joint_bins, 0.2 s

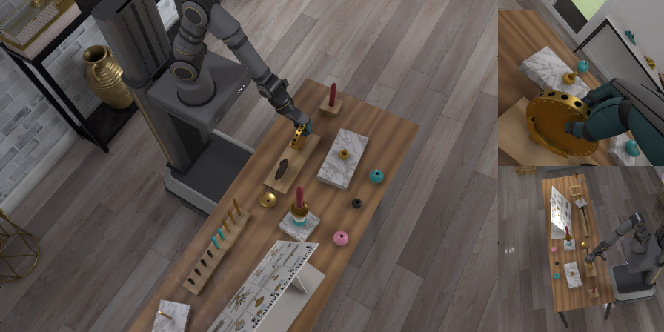R joints -24 16 -16 131 16 -2 -8, 465 58 877, 0 0 -100, 100 2 0, 14, tips 15 31 105, 18 57 107, 3 57 106. Torso joints 538. Base. Camera 851 -629 2103, -33 34 -88, 83 55 -10

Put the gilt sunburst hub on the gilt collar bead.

124 125 124 130 129 129 127 0 127 129 127 128 128 128 128 128 128 128 128 128 128
